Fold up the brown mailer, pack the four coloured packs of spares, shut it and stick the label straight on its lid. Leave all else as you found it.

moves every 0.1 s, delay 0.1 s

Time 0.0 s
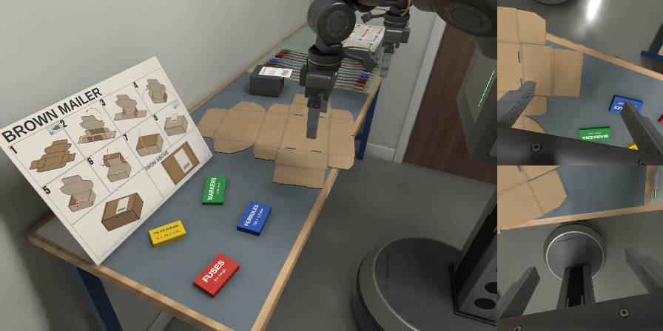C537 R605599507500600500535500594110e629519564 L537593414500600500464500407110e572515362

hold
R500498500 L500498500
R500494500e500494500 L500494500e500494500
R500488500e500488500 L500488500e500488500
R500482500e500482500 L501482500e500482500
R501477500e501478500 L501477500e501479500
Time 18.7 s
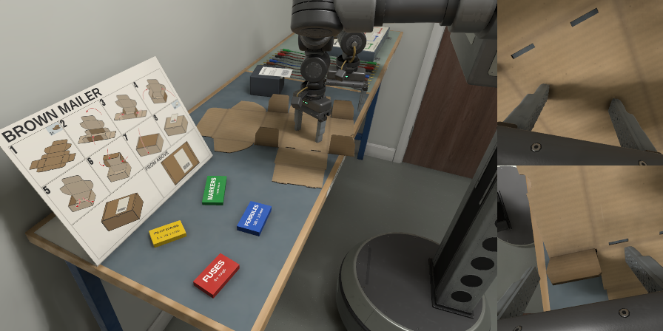C537 R573630499500600500402500522109e578534552 L544637473500600500439500579077e533534423

R492497502 L501511500
R487489503
R486486504
R484483504
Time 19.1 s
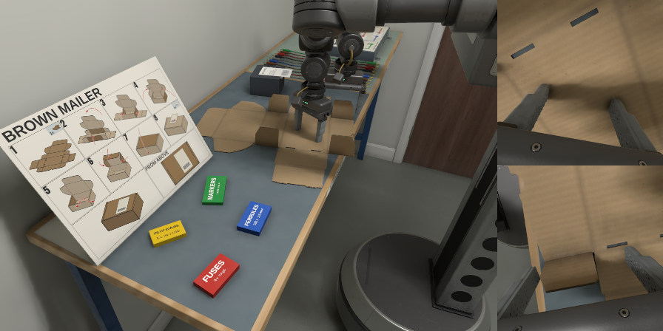C537 R570629500500600500402500522110e578531553 L544637473500600500439500579077e533535423

R481481505
R477482506
R474484506
R471488507
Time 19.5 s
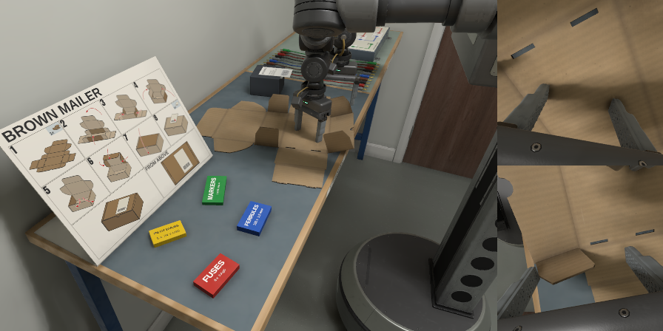C537 R564622501501600500402501522110e579526553 L544637473500600500439500579077e533535423

R470493507
R469498507e498492494
R469502508e498497494
R468507508e497501492
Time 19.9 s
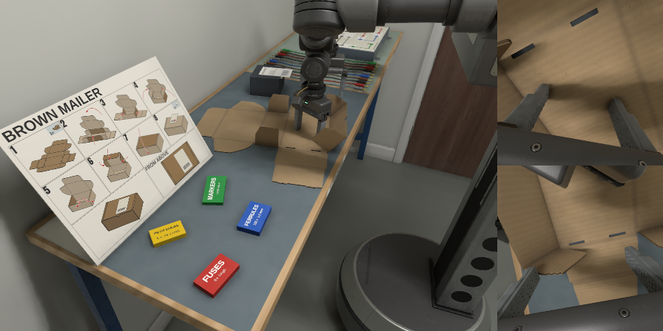C537 R554618503501600500402501522110e578522551 L544637473500600500439500579077e533535423

R472511507e497506492
R481510505e498505495
R491506503e500505500
R494492502e501495502
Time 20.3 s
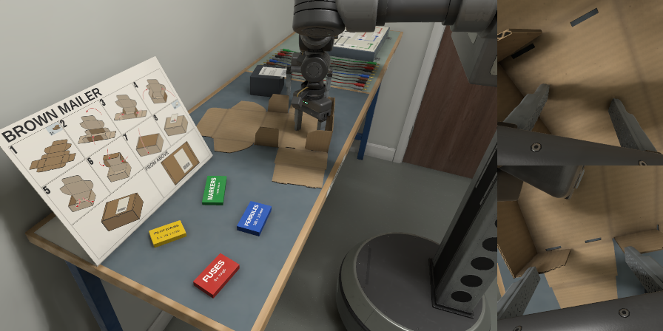C537 R546620505502600500402502522110e577524549 L544637473500600500439500579077e533535423

R490481503500500501500e501486500
R475482506499500496500e497487487
R462495509498500490500
R458504510498500489500
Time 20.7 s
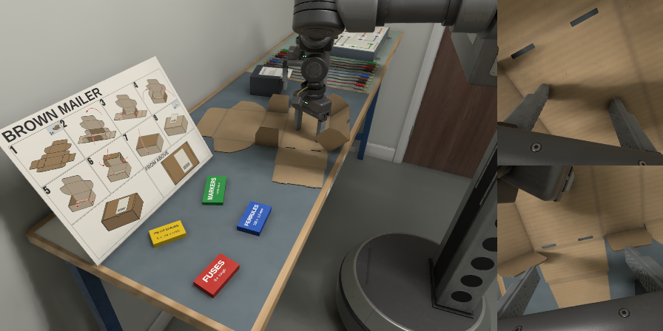C537 R540614507505600499403505522109e576521544 L544637473499600500439500579077e533535423

R461510508498500490500e488513442
R473517506499500494500e491521451
R485525503e496525470
R497535501
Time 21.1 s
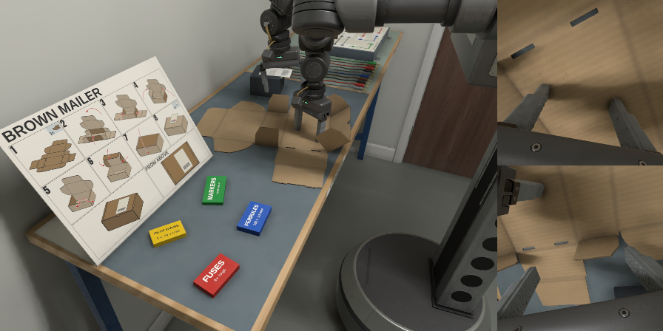C537 R527618510517599496404517522109e572528526 L544637473500600500439500579077e533535423

R500537501500500500500
R503524500
R505506499
R508492499
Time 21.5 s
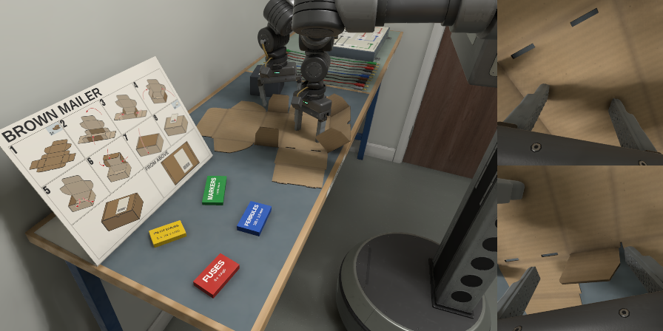C537 R528629509517599496404517522109e572535525 L544637473500600500439500579077e533535423

R511487499
R514484497
R517483496
R521483496
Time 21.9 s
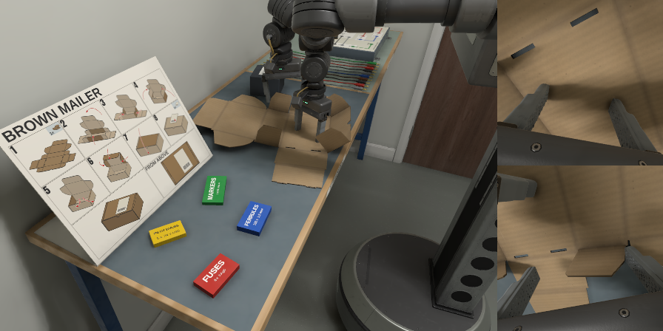C537 R532623508515599497404515522110e573528534 L544637473500600500439500580078e533535423

R524486495e504484521
R526489494e504486520
R527493494e504490518
R528497494
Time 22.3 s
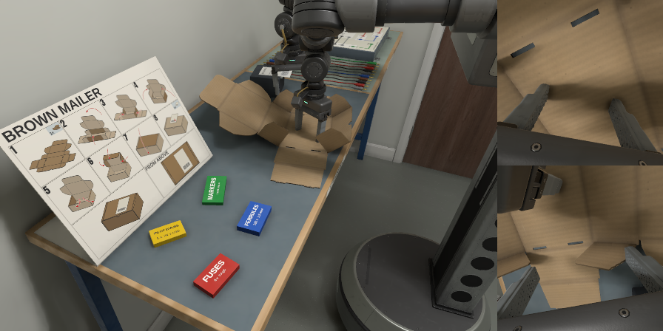C537 R540617507514599497403514522110e575521542 L545637473500600500440500580078e533534423

R529502494
R529506494
R528511495
R521512497
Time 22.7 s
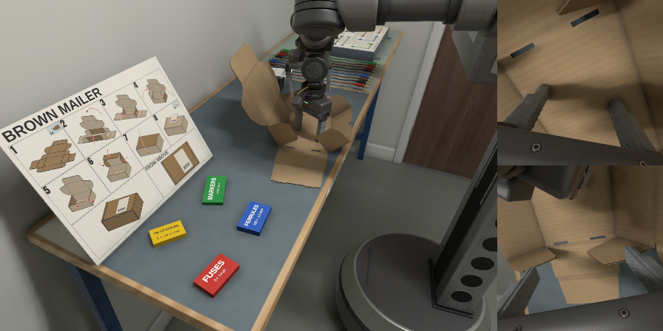C537 R550615504513599497403514522110e577521548 L545637473500600500440500580078e533534424

R511511499
hold
hold
R503509500
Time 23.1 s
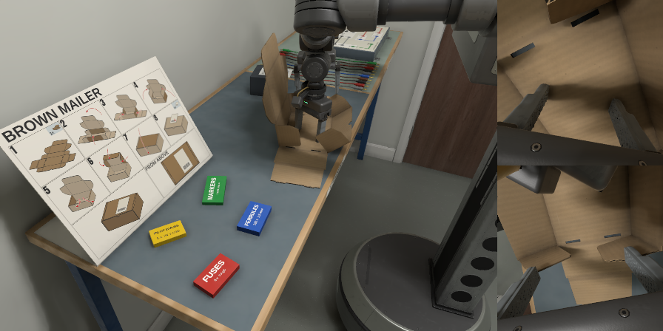C537 R554616503513599497403514522109e577522549 L545637473500600500440500580078e533534424

R506511498 L500508499500499500519
R508512497 L501493496500496500500
R507512497 L502474493500493499500
R505511498e500508498 L501456490500489499500e495467486
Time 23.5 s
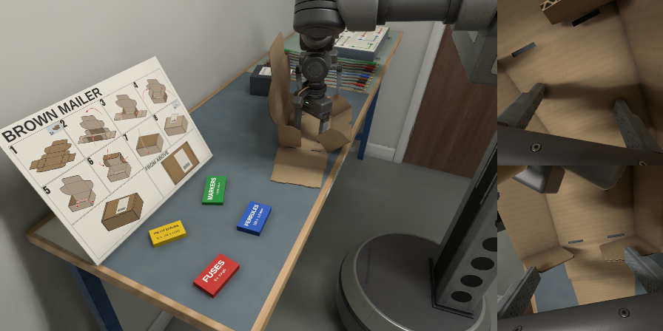C537 R556617503513599497403513522108e577522550 L545635472500600500437500578097e532532422

Re499506498 L502452487499485497514e496463483
L501455479497476494500
L498462472495469491500
L491477462494465489500
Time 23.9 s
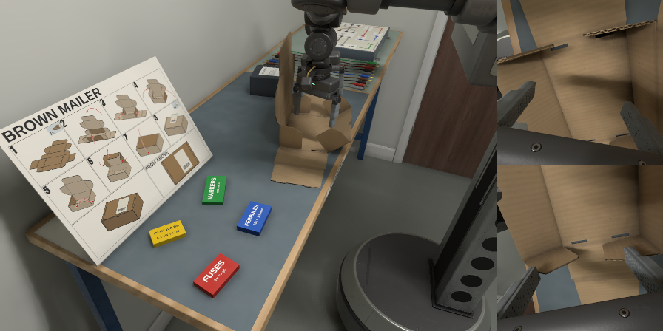C537 R557618502513599497404514523108e577522550 L546616466505600498420505559110e530519412

L485491457493466489500
L486505469495477492500
L491511488
L496513500
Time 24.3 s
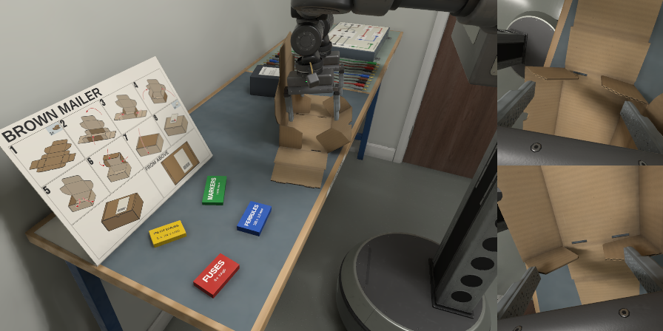C537 R557618502514599498404514523108e577522550 L542613452518598496405519524110e529521400

L498511503
L498509501
L498507500
hold
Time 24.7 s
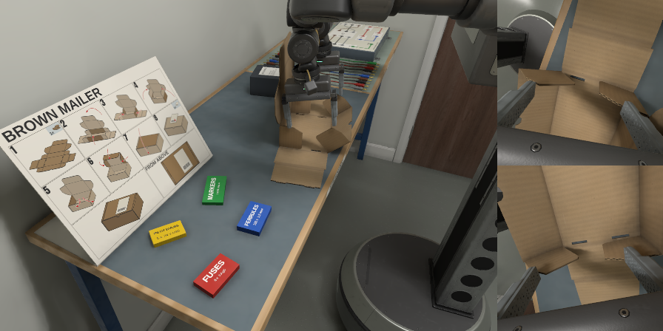C537 R557618502514599497403514522108e577522550 L542616452518598495405518524110e529523400

hold
hold
R501493500499500499500 L497506500
R505480499500498503460 L498507500
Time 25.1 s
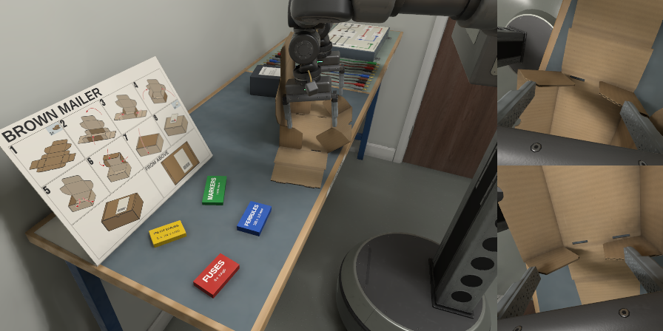C537 R557618502514599497403514522109e578522550 L542617452517598495405518525109e529523400

R511478497500487507460
R517485496500475509460
R518494495500467508460 L501507499
R515499496500465505460e501490498
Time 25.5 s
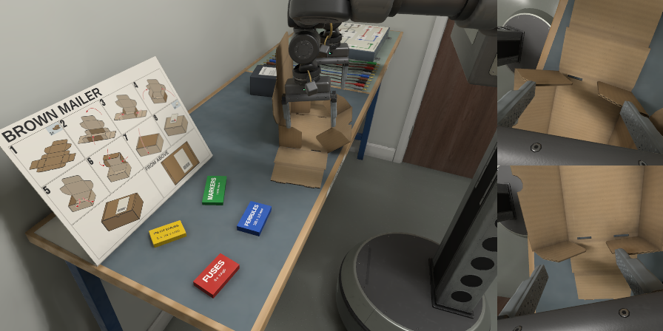C537 R562610501504600499400504500073e579515553 L542617452516599496404516524110e529523400

R513503497500465502460e500493497
R512503498500465501460e500495497
R511503498500464500464e500496499
R511503498500464500500e500496498
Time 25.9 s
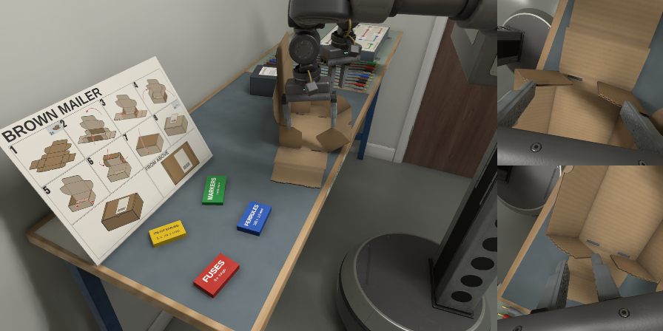C537 R568611500499600500412500453015e579513552 L542617452516599496404516524109e529523400

R511503498500464500500
R511503498500464499500
R510503498500464499500
R509505498500466500500
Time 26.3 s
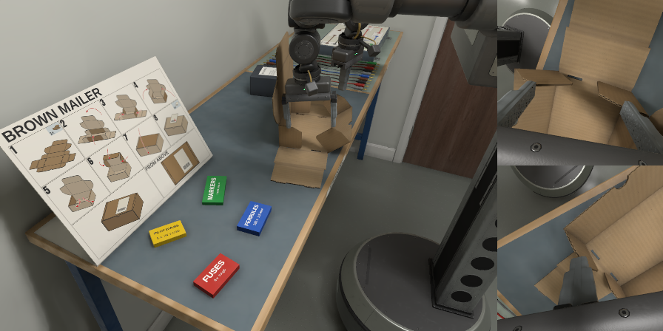C537 R573612499500600500445500416000e579512551 L542617452516599496404516524109e529523400

R506512499500474500500
R502518500500484500500
R496515501500492499500
R491508502
